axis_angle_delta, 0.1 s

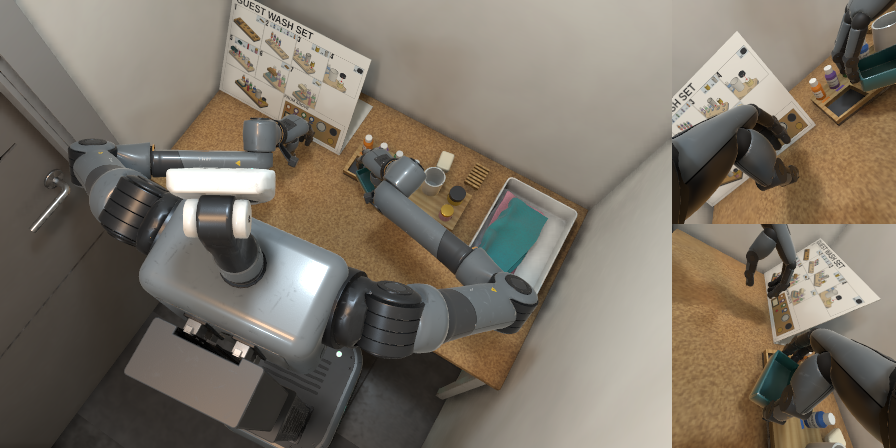R 495 -48 121, -1 0 -100, 64 77 -1, 75, tips 17 1 124, 28 93 125, 6 93 125, -16 88 121. L 497 162 129, -1 0 -100, -98 19 1, 36, tips 17 -20 124, 26 -72 125, 6 -73 125, -15 -73 121. Base. Camera -107 -219 1408, 33 15 -93, 42 -91 0

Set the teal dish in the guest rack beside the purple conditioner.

right position: 1.4 1.0 -0.2; rotation: 0.00 0.00 1.00 8.0; gripper: 6.1; thumb: 0.1 1.3 0.0; index: -0.1 -1.0 0.0; middle: 0.0 -0.4 0.0; ring: -0.1 0.0 0.0
left position: 0.0 0.0 0.0; gripper: 3.6; thumb: 0.0 0.0 0.0; index: 0.0 0.0 0.0; middle: 0.0 0.0 0.0; ring: 0.0 0.0 0.0
base: 0.0 0.0 0.0
